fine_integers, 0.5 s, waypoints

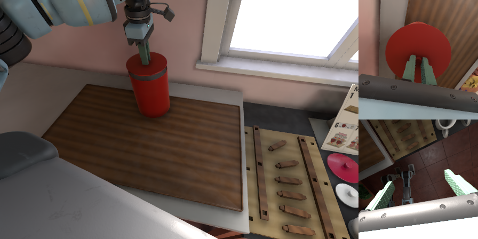R 328 -302 317, 0 0 -100, 1 -100 0, 110. L 610 335 239, 0 1 -100, -96 -26 0, 14. Base. Head 24 52. Camera 200 30 545, 56 25 -79, 41 -91 0
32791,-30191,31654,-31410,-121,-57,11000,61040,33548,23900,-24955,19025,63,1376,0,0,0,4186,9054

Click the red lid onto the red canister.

32772,-30182,31666,-31405,-121,-61,11000,61107,33504,22739,-24954,19028,19,966,-1,6,-1,4186,9031
